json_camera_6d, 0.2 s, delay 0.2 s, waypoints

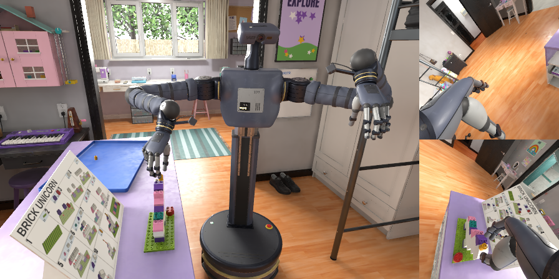R -171 111 862, -1 94 35, -38 32 -87, 35, tips 14 21 124, 24 70 126, 7 71 125, -10 41 59, -22 41 53. L 465 -34 760, 0 93 36, 9 -36 93, 96, tips 15 12 123, 21 -106 124, 4 -106 125, -13 -107 122, -28 -104 102. Base. Camera 614, 0 -93 -36
{"right": {"position": [-0.171, 0.111, 0.862], "rotation": [0.926, 0.140, -0.351, -0.378, 0.323, -0.867], "gripper": 0.035, "thumb": [0.014, 0.021, 0.124], "index": [0.024, 0.070, 0.126], "middle": [0.007, 0.071, 0.125], "ring": [-0.010, 0.041, 0.059], "little": [-0.022, 0.041, 0.053]}, "left": {"position": [0.465, -0.034, 0.760], "rotation": [-0.996, -0.037, 0.083, 0.091, -0.362, 0.928], "gripper": 0.096, "thumb": [0.015, 0.012, 0.123], "index": [0.021, -0.106, 0.124], "middle": [0.004, -0.106, 0.125], "ring": [-0.013, -0.107, 0.122], "little": [-0.028, -0.104, 0.102]}, "base": [0.000, 0.000, 0.000]}

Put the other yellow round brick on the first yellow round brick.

{"right": {"position": [-0.254, 0.069, 0.938], "rotation": [0.926, 0.135, -0.353, -0.378, 0.318, -0.869], "gripper": 0.043, "thumb": [0.015, 0.018, 0.124], "index": [0.023, 0.076, 0.125], "middle": [0.007, 0.076, 0.125], "ring": [-0.010, 0.040, 0.066], "little": [-0.021, 0.039, 0.059]}, "left": {"position": [0.465, -0.035, 0.760], "rotation": [-0.996, -0.038, 0.083, 0.091, -0.361, 0.928], "gripper": 0.096, "thumb": [0.015, 0.012, 0.123], "index": [0.021, -0.106, 0.124], "middle": [0.004, -0.106, 0.125], "ring": [-0.013, -0.107, 0.122], "little": [-0.028, -0.104, 0.102]}, "base": [0.000, 0.000, -0.001]}
